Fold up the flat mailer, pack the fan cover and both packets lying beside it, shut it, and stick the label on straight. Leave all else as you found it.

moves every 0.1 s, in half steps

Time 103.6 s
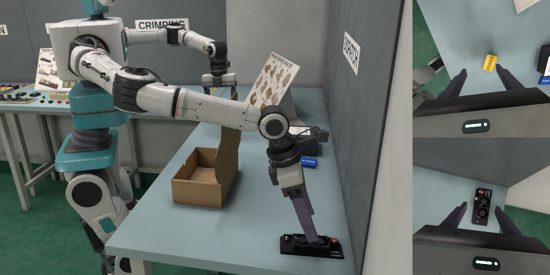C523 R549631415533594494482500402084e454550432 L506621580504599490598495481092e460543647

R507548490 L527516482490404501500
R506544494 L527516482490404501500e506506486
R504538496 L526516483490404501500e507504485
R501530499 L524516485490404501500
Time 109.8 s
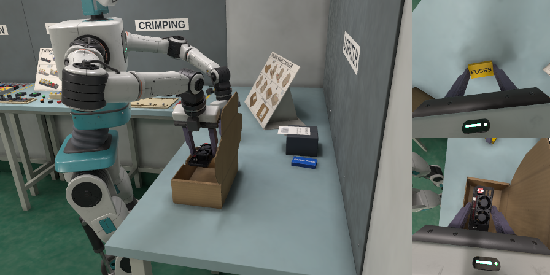C523 R488621498510594533596500472061e432544421 L514643574513599488567500575069e461556639

R501560501
R499560504
R497554506
R499546504e517504506
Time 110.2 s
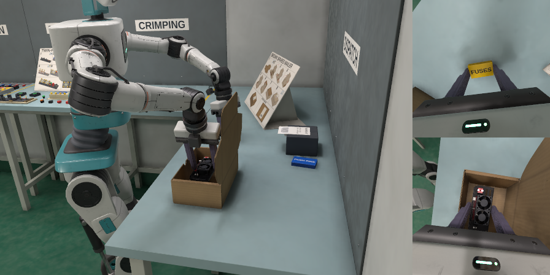C523 R488634499509594533596500472061e436546422 L514643574513599488567500575069e461556639

R499538501
R501530501
R500524500
R500516500
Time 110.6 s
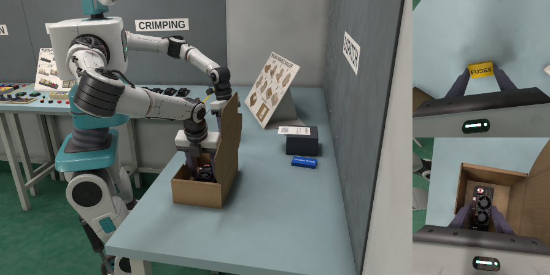C523 R488640499510594533596500472061e438547423 L514643574513599488567500575069e461556639

R499508501
R500504500
hold
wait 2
R500500500500500500510
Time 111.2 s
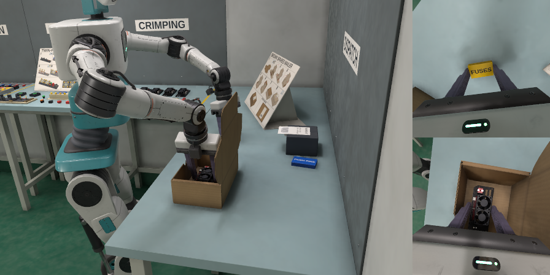C523 R488641499510594533596500472061e439548423 L514643574513599488567500575069e461556639

R500500500500500500509
hold
hold
R499478499496500501500 L499488501
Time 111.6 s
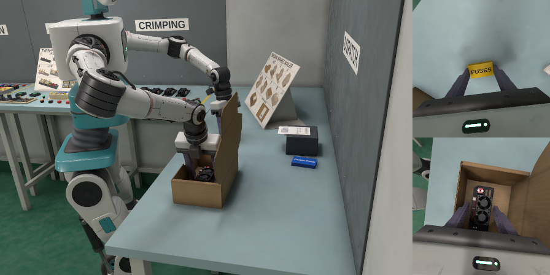C523 R488641499510594533596500472071e439548423 L514643574513599488567500575069e461556639

R499440496490500504500 L497464503
R496406493483500505500 L487440510
R493388490474500508500 L474422520
R490378484470500510500 L463418531
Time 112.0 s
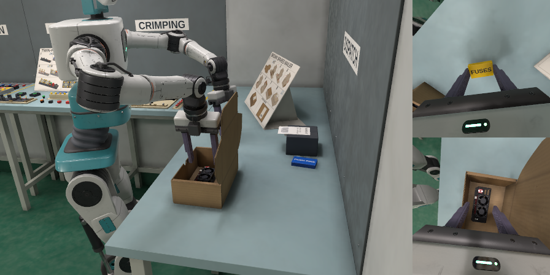C523 R487623498506598521596500472070e440545424 L511631576513598488567500575069e460549644

R487376481469498508500 L451426542
R485386481474498508500 L446438545
R486400483482500507500e531472517 L447452543e484484530
R490430487489500506500e520476512 L462470529e476478538
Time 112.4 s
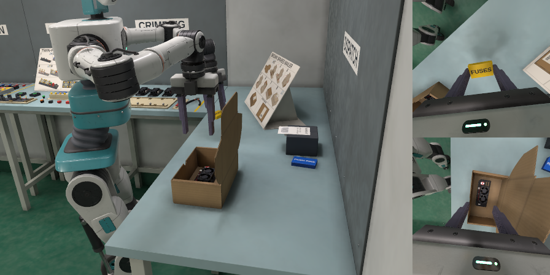C523 R485598494501600502596499472070e447540427 L500617585513599489567500575069e454542657

R494470494494500503500 L483488514
hold
hold
hold
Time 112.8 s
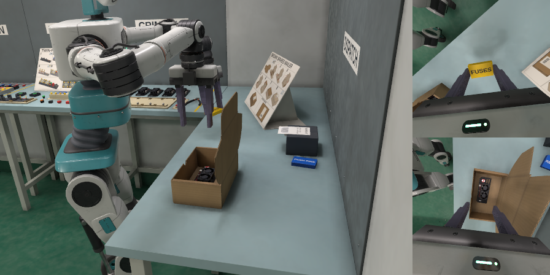C523 R484594493500600500596500472070e449538428 L498615587512599488567500575069e452540659

R500500500
B500500499
B499500493
B498500482
B496500469
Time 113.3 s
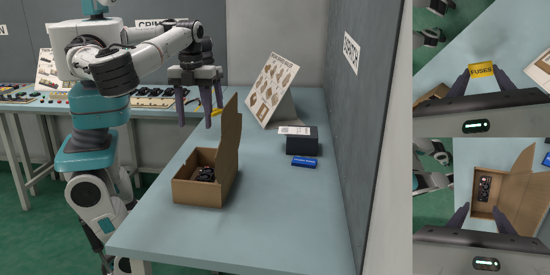C523 R482594491500600500595500470070e445538426 L499615584512599488568500573069e455540658

B495500457
R499500499 L500498497 B493500447
R499500499 L500500497 B492501438
B492501432
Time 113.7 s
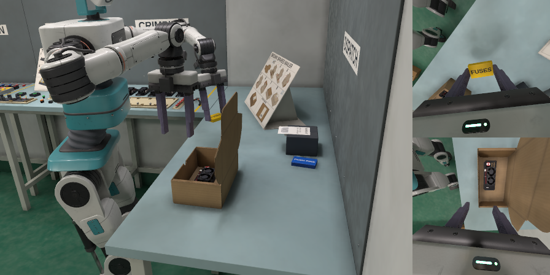C523 R468594476500600500589500455070e421539418 L500615566510599486579500561069e468540645

R499500499 L499500499 B491501428
B491500426
B491500427
B492501430
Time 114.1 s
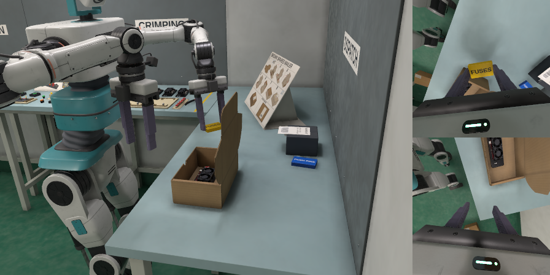C523 R445594459500600500577500436070e386539414 L495615540507599485591500542069e483540624

L501500501499500499500 B492501435
B493500442
B494500452
B495500463
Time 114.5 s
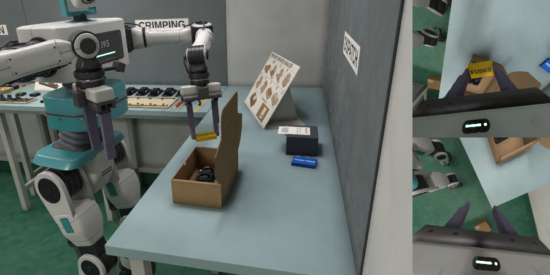C523 R424594450500600500564500423070e358539416 L488615520505598483597500525069e491540606

L500500503 B497500474
R503498503 B499500487
R504500501 L501500501
hold
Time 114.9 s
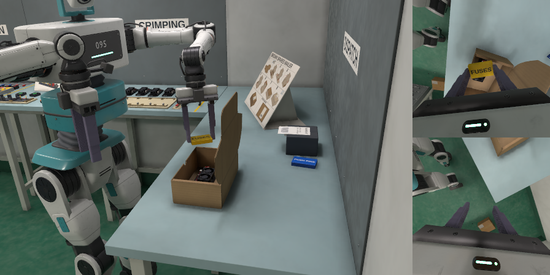C523 R418594449500600500560500420070e351538418 L486615515504598483598500520069e492540601

R500500500 L501500501
hold
hold
L500500494
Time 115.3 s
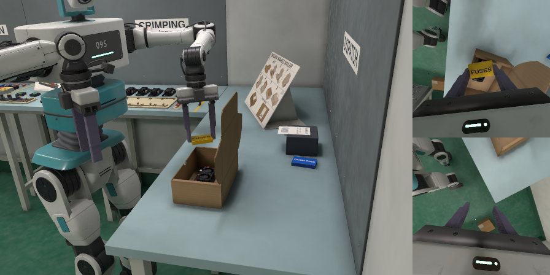C523 R418594449500600500560500420070e351539418 L486615516504598483598500520069e492540601

L499502470500502500500
L496504442500508500500
L495506412500526500500
L494508391500544500500
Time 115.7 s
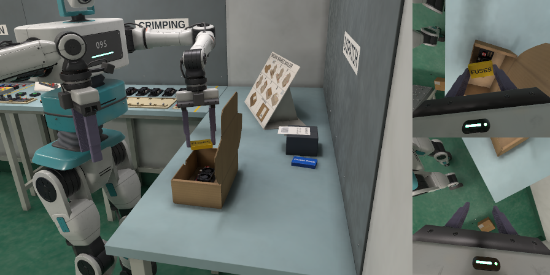C523 R418594449500600500560500420070e351538418 L485616504501599483599500511069e491541589

L493510384500550500500
L493508387499550499500
L494506400497538497500
L498504421497522497500
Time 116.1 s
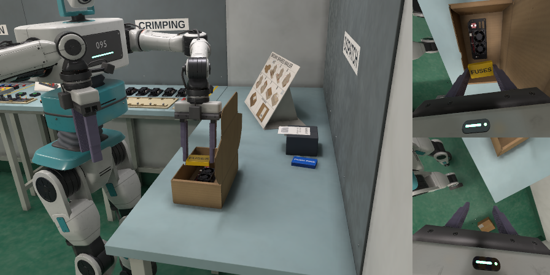C523 R418594449500600500560500420070e351538418 L484618480495599484597501476069e483545565

L499504456499510499500
L500502486
hold
hold
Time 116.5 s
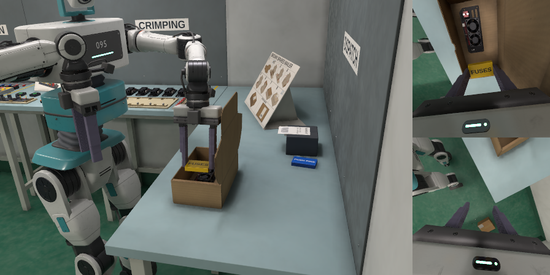C523 R418594449500600500560500420070e351538418 L484618474495599484596500472069e479546559

L500524500
L500548497
L499560496
L497560494
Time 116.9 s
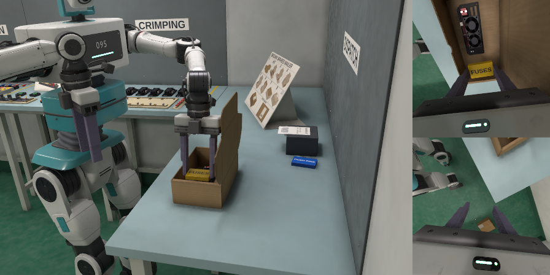C523 R418594449500600500560500420070e351539418 L484627473495599484596500472069e478550558

L499556496
L499548496
L500538497
L501530499
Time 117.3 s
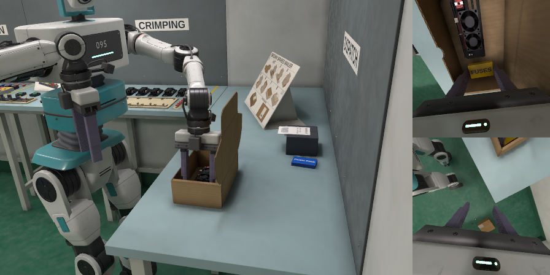C523 R418594449500600500560500420070e351538418 L483638473495599484596500472069e475556556

L500524500
L500516500
L500510500
hold
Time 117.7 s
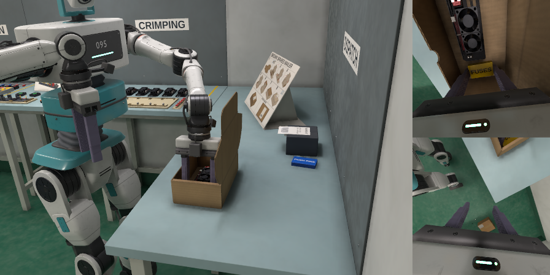C523 R418594449500600500560500420070e351538418 L484642472495599484596500472069e474558556

hold
L500500500
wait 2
L500500500500500500510
L500500500500500500508
hold
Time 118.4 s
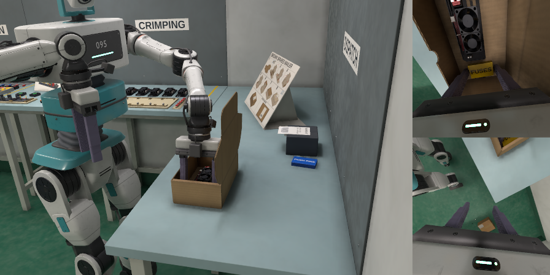C523 R418594449500600500560500420070e351539418 L484642472495599484596500472079e474558555

hold
L501476504
L503436511
L505404526
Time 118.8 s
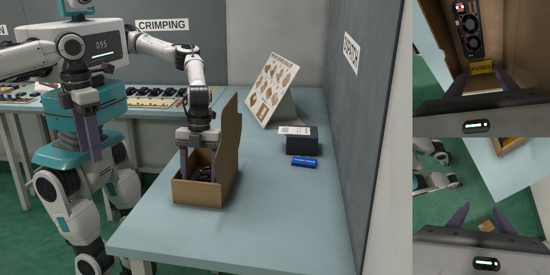C523 R418594449500600500560500420070e351539418 L484633474496599484596500472077e477555558

L511392545
L516394565503510497500
L523402581506526489500
L527408591510538482500
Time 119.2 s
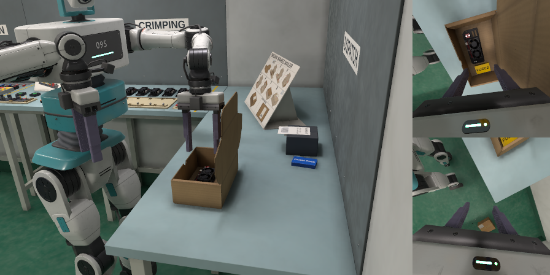C523 R418594449500600500560500420070e351539418 L488610489500599486591494460077e486541572

L529416598512542477500
L529424604512542477500
L533428608513544479500
L537432609513544479500
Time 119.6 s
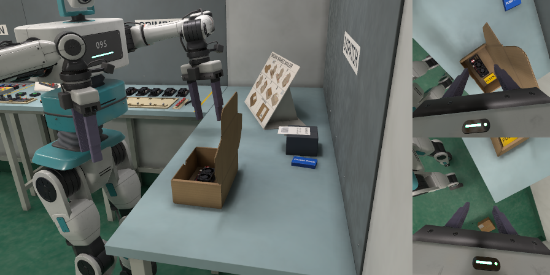C523 R418594449500600500560500420070e351539418 L495593512514599491572484432077e491529590

L538438611512542477500e500460600
L551448607512542477500e495470600
L572464600513544479500e490486596
L597488579513544479500
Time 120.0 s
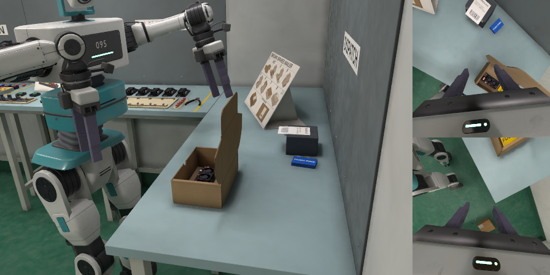C523 R418594449500600500560500420070e351538418 L508583534528596492542480412077e490523613

L614514551512542477500
L620538522512542477500
L619552498512542477500
L615562480510542476500
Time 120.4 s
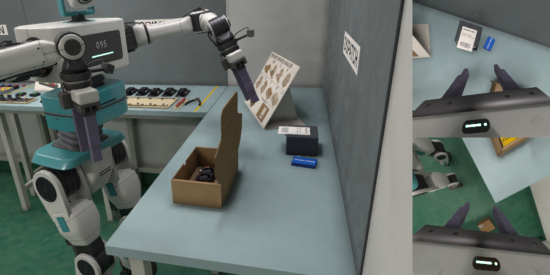C523 R418594449500600500560500420070e351538418 L534592538541591488509483402077e489529620

L609568466509542475500
L604572457509544475500e510532462
L601572452510544476500
L597572447509542475500
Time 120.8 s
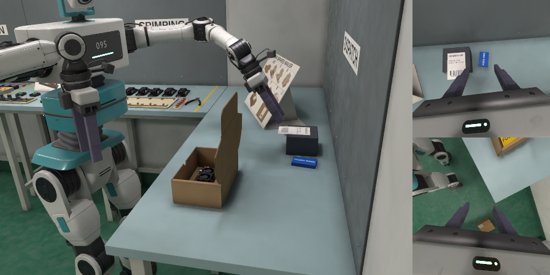C523 R418594449500600500560500420070e351539418 L557607529550584480474492404077e492536612

L591574444509542475500
L581568449506534480500
L568560455502516490500
L546542467499504496500
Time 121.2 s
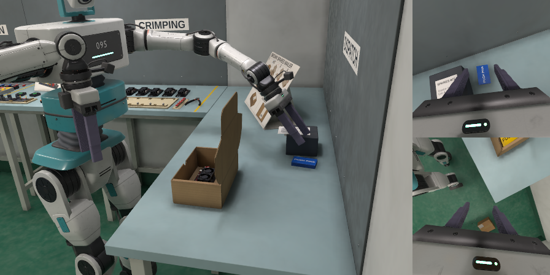C523 R418594449500600500560500420070e351539418 L574622520554579473455500411077e492548597

L519518482
L504504493
L500500497
L499500499500500500500
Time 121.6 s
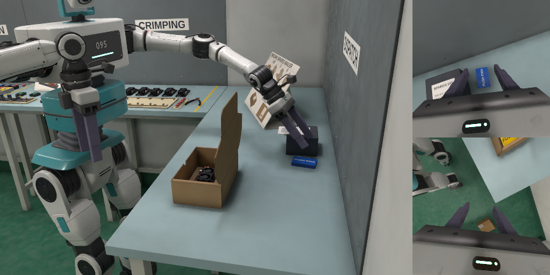C523 R418594449500600500560500420070e351539418 L575623518555579472455500411077e491550593

L499500499
L500514500500498500500
L501542501500496500500
L503564503500494500500
